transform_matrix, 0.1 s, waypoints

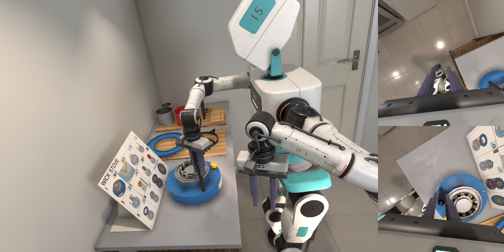R 421 119 171, 0 0 -100, 75 -66 0, 24. L 220 421 257, 0 0 -100, 92 -39 0, 37. Base. Camera 335 972 829, 10 -89 -45, -98 -2 -18
right matrix: 0.663 0.749 -0.001 0.421 0.749 -0.663 -0.001 0.119 -0.002 0.000 -1.000 0.171; gripper: 0.024
left matrix: 0.386 0.922 0.002 0.220 0.922 -0.386 -0.001 0.421 0.000 0.002 -1.000 0.257; gripper: 0.037
base: 0.000 0.000 0.000

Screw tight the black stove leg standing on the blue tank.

right matrix: 0.489 0.872 -0.001 0.421 0.872 -0.489 0.001 0.120 0.001 -0.001 -1.000 0.172; gripper: 0.007
left matrix: 0.377 0.926 -0.005 0.220 0.926 -0.377 -0.007 0.421 -0.008 -0.002 -1.000 0.257
